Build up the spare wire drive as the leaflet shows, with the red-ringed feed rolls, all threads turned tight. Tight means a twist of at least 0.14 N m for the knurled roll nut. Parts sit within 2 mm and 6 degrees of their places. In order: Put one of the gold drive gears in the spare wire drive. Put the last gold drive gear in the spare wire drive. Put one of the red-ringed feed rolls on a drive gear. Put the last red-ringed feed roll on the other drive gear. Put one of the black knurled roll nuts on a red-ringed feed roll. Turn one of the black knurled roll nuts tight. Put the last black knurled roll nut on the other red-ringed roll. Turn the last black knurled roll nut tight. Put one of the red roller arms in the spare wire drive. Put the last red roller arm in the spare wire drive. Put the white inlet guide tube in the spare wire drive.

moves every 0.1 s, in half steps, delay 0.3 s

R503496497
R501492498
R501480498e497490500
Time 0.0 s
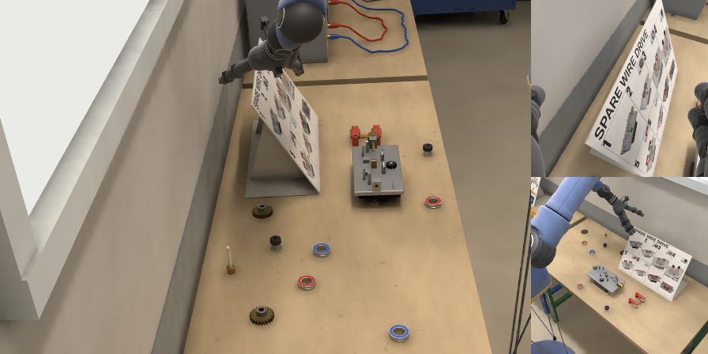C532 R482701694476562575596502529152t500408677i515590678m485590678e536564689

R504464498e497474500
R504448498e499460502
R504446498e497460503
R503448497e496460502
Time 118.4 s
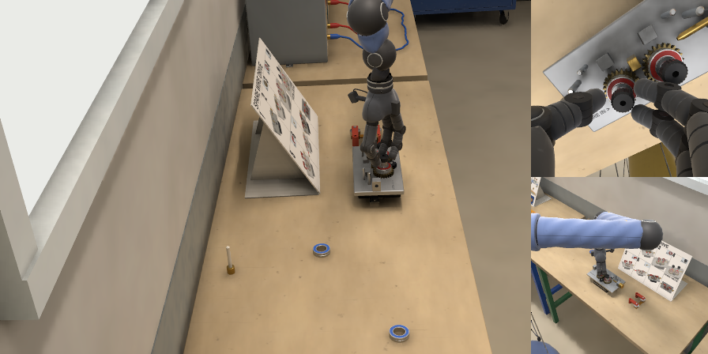C532 R552757680501600500550500587028t500474677i515524678m485524678e582624771

hold
R503498497500500500500
hold
hold
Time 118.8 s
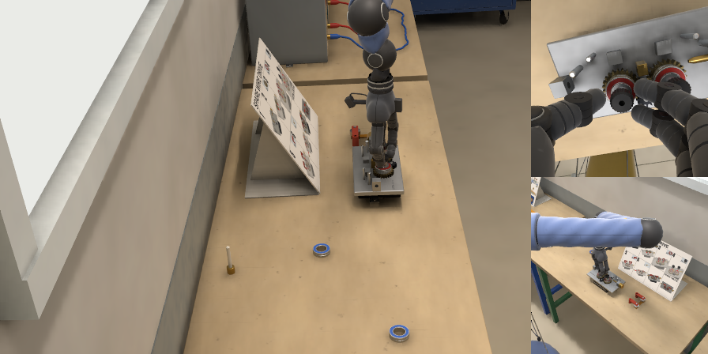C532 R552756680501600500534500594028t500474677i515524678m485524678e581623771

Rt500505500i500496500m500495500
hold
Rt500505500i500496500m500495500
Rt500505500i500496500m500495500
Rt500505500i500496500m500500499
Rt500499500i500496500m500501500
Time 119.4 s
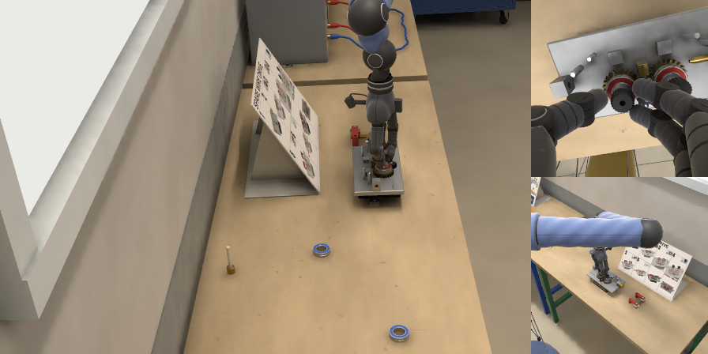C532 R552756680501600500534500594021t500478677i515521678m485521678e581623771

Rt500499500i500499501
Rt500512495i500493497m500490497
Rt500521491i500486494m500483494
Rt500516494i500489496m500487496
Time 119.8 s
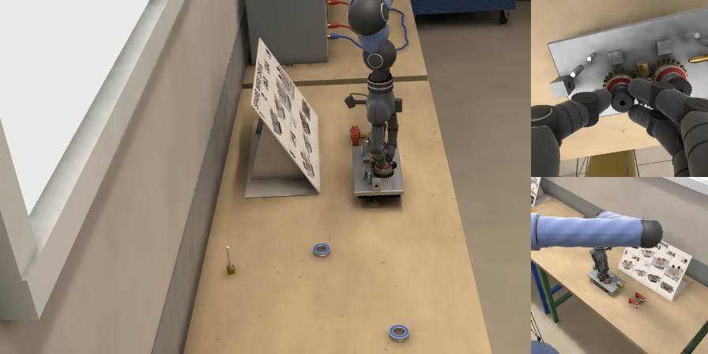C532 R552756680501600500534500594018t500479677i515518678m485521678e581623771

R503496500500522500500t500516493i500489495m500487495
R502496501500558500500t500519492i500487495m500485495
R502496501503586500500t500520491i500485494m500484494e508510506
R502494501503596500500t500523489i500484493m500482493
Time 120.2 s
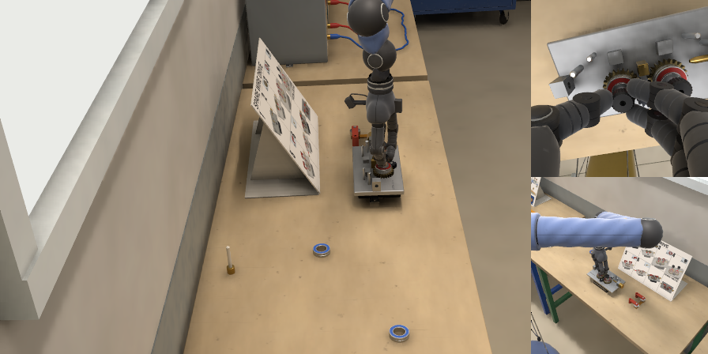C532 R552757680502600500539500592013t500482676i515517677m485519678e581623771

R502496501501596498500t500526487i500482492m500480491
R502496501501596498500t500529485i500480491m500477490e511510509
R503494500503596500500
R504494501503596500500
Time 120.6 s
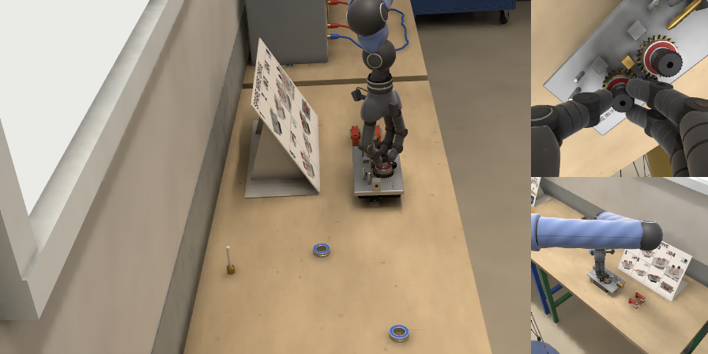C532 R551757680502600499587499550012t500482676i515516677m485518677e583626772

R504494501501576498500e509506508
R504494498501538498500
hold
hold
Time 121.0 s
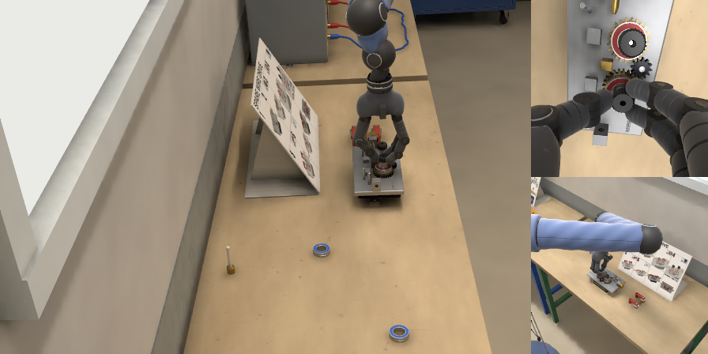C532 R551757681502600499599498487012t500483676i515516677m485518677e584628773

R504494498502538501500
R506494499503578500500
R506494499501596498500e511508509
R506494499501596498500
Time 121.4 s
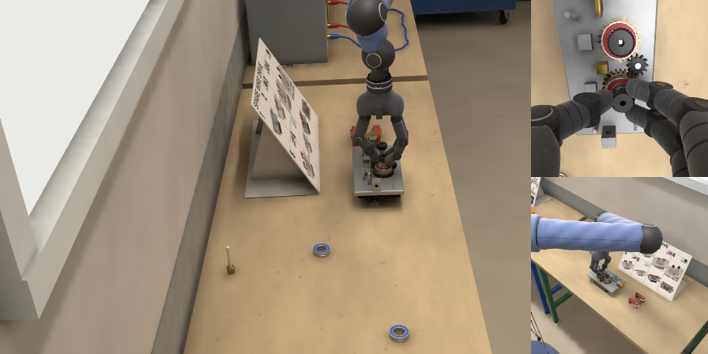C532 R551757681501600500596499473012t500483676i515516677m485518677e584628773

R507494498503596500500
R505494497503596500500i500484493
R504494495501598498500m500475489e506508502
R502494494501590498500
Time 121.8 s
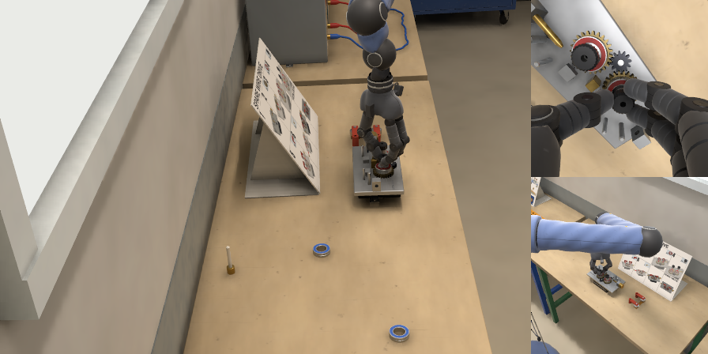C532 R552757682501600500557499418010t500483676i515513676m485519678e586630774

R499494494501558498500t500527486i500490495m500471488
R498494493500524500500i500493496
R497494495
hold
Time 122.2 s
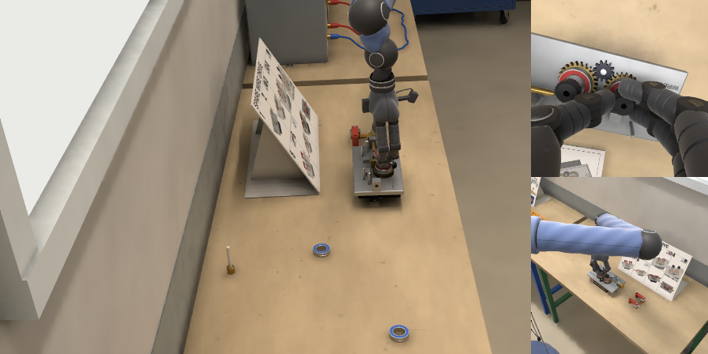C532 R553757682502600500502500400007t500484675i515507675m485521678e586632774

Rt500520490i500496498m500477491
Rt500507497i500499499m500492497
Rt500499500i500501500m500501500
Rt500498500i500502500m500502500
Rt500497500i500504500m500503500
Rt500497500i500505500m500503500
Rt500492500i500516502m500505499
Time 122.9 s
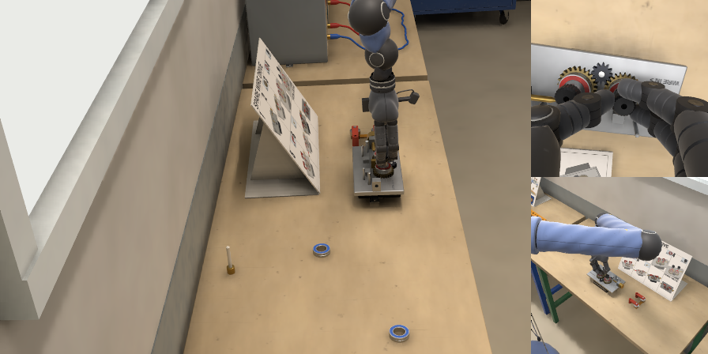C532 R553757682502600500500500400011t500482676i515507675m485524679e587632775

Rt500493501i500521504m500504500
Ri500523504m500500499
Rm500498500
Ri500501500
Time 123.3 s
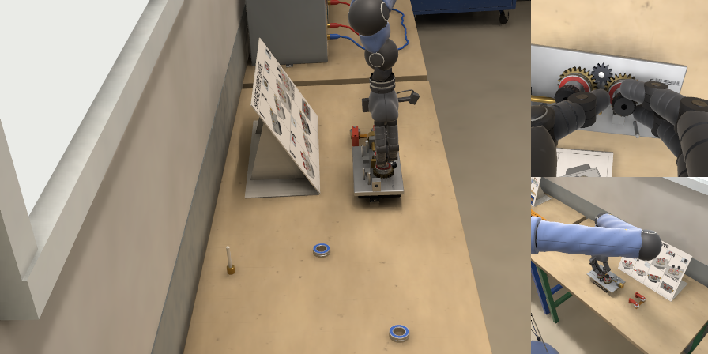C532 R553757682502600500500500400026t500475676i515519676m485528678e586632774

R504496498i500496500
Ri500495500m500499500
Ri500497500
hold
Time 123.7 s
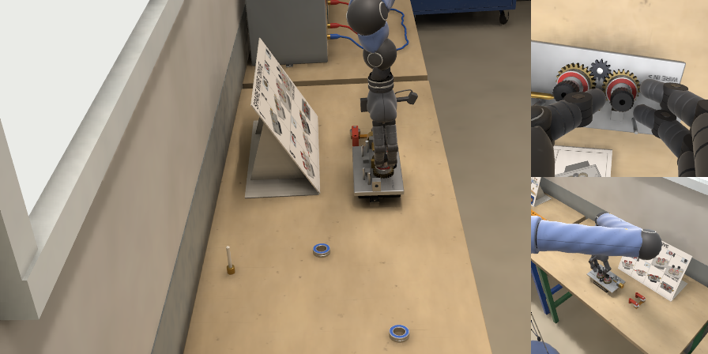C532 R552756681502600500500500400032t500474676i515530678m485526678e586632774

hold
R503490497
R501484498
R502476501500502500500
R502470507501506498500
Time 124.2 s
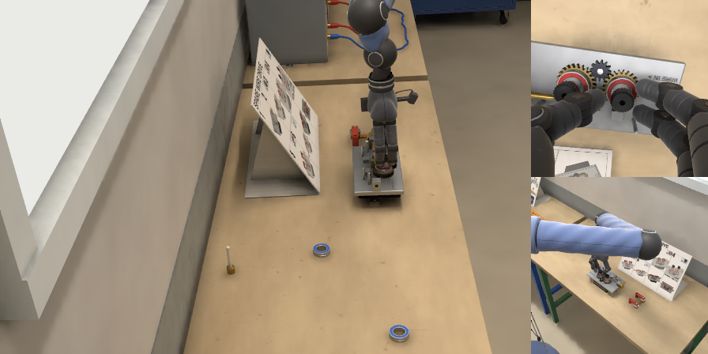C532 R553756681502600500500500400030t500474676i515526678m485526678e586632774

R498468522503518500500
R493472541502530501500
R490480564494546508500e578480563
R489488581487558513500e611480582
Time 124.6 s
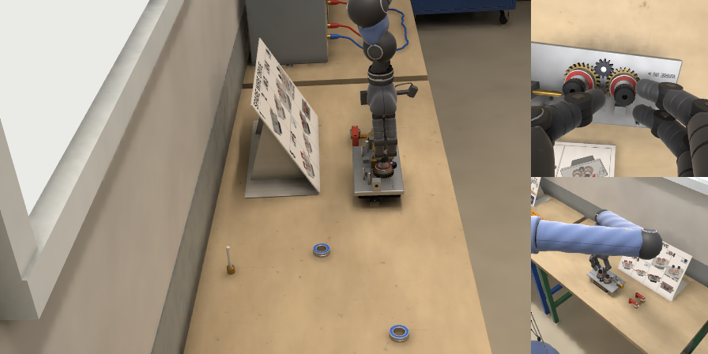C532 R552751683502600500496500400030t500474676i515526678m485526678e587630775

R491496588482560519500e636482589
R491502582478558524500e647490582
R491504582477558528500e658494575
R489508584475562528500e662498566
